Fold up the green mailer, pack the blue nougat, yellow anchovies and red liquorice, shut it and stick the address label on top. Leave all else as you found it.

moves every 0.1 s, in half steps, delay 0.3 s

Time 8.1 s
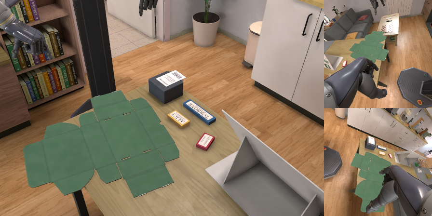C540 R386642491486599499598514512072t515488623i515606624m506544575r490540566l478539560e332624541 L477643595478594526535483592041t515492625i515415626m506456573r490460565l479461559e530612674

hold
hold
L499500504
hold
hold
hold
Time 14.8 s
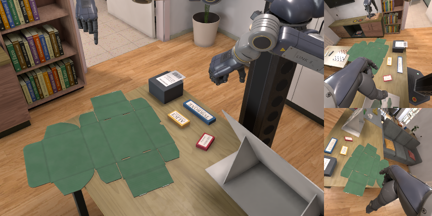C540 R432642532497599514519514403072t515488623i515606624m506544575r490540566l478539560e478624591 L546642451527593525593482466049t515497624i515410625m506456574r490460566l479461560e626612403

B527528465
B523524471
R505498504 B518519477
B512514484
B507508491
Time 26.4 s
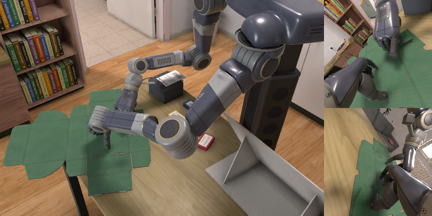C540 R462723492487599493472490404029t517516607i516576607m506544574r490540566l478539560e537687559 L442722468499600501538501407050t515499624i515411625m506456572r490460564l479460558e507649398

R436470527t500501500
R423506537
R416524542
R415526544e446468515
R415526544e444466511
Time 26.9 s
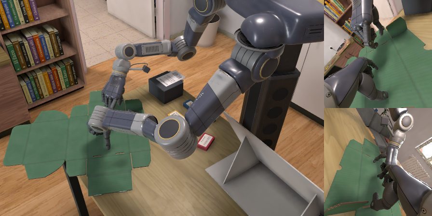C540 R448710498487599493472490404028t516517607i516576607m506544574r490540566l478539560e520680569 L442722468499600501538501407050t516499624i515412625m506456573r490460565l479460559e507649398

R415526544
R416526542
R418524543
R416524545
R422524542
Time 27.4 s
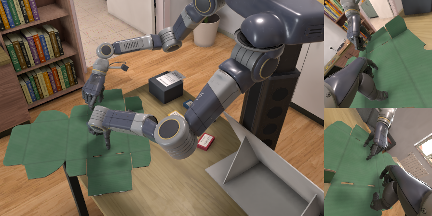C540 R425716510488599492473489404028t516517607i516576607m506544574r490540566l478539560e505672572 L442722468499600501538501407050t516499624i515412625m506456573r490459565l479460559e507649398

R451516525
R485508509
hold
hold
hold
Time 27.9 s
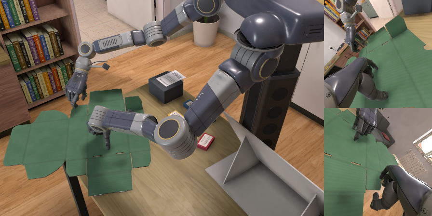C540 R406722520488599492473489404028t516517607i516576607m506544574r490540566l478539560e489662566 L442722468499600501538501407051t516499624i516412625m506456573r490459565l479460559e507649398

hold
R498504499
R496504499
hold
hold
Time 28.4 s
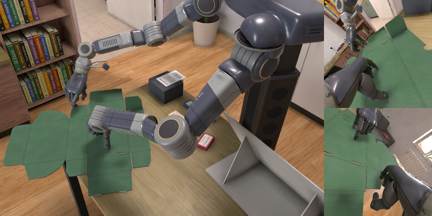C540 R406722520487599492473489404028t516517607i516576607m506544574r490540566l478539560e490662566 L442722468499600501538501407050t516499624i516412625m506456573r490459565l479460559e507649398

hold
R499522494
R502538491
R503530487
R501510483
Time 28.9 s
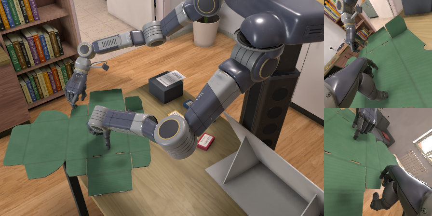C540 R405723520487599492473489404028t516517607i516576607m506544574r490540566l478539560e489662565 L442722468499600501538501407050t516499624i515412625m506456573r490459565l479460559e507649398

R504508480503500500500i499502502
R505506478i499503502
R506506484i499504503
R503504490i499505503
R503500490
